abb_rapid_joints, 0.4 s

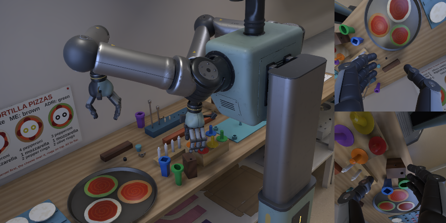R joints 95 -8 -107 121 -69 -11 60, 271 98 143, 5 11 -99, -92 38 0, 77, tips 0 -48 145, 23 46 146, 0 46 147, -23 47 147. L joints 133 57 -129 112 -80 20 9, 476 352 308, 0 -1 -100, 65 76 -1, 62, tips 0 41 144, 23 -39 146, 0 -39 147, -23 -39 147. Torso joints 866. Base. Camera -626 945 949, 68 -56 -47, -66 -75 -8
T_ROB_R: MoveAbsJ [95.0,-8.3,-107.3,121.0,-68.5,-11.1,59.7], vmax, fine, tool0;
T_ROB_R: g_MoveTo 76.8;
T_ROB_R: Set_thumb [0.0,-48.0,144.8];
T_ROB_R: Set_index [23.0,46.5,146.4];
T_ROB_R: Set_middle [0.0,46.5,146.6];
T_ROB_R: Set_ring [-23.0,46.6,146.8];
T_ROB_L: MoveAbsJ [132.9,57.1,-128.8,112.2,-80.2,19.9,8.9], vmax, fine, tool0;
T_ROB_L: g_MoveTo 62.0;
T_ROB_L: Set_thumb [0.0,40.9,144.5];
T_ROB_L: Set_index [23.0,-38.7,146.3];
T_ROB_L: Set_middle [0.0,-38.8,146.6];
T_ROB_L: Set_ring [-23.0,-38.6,146.7];
Set_torso [866.0];
Set_base [0.0,0.0,0.0];

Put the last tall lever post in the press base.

T_ROB_R: MoveAbsJ [92.1,-12.7,-109.3,115.6,-67.4,-12.8,58.5], vmax, fine, tool0;
T_ROB_R: g_MoveTo 77.6;
T_ROB_R: Set_thumb [0.0,-48.5,144.8];
T_ROB_R: Set_index [23.0,46.8,146.4];
T_ROB_R: Set_middle [0.0,46.8,146.6];
T_ROB_L: MoveAbsJ [132.9,56.9,-128.7,112.1,-80.3,20.1,9.0], vmax, fine, tool0;
T_ROB_L: g_MoveTo 63.3;
T_ROB_L: Set_thumb [0.0,41.2,144.5];
T_ROB_L: Set_index [23.0,-38.5,146.4];
T_ROB_L: Set_middle [0.0,-38.7,146.6];
T_ROB_L: Set_ring [-23.0,-39.0,146.7];
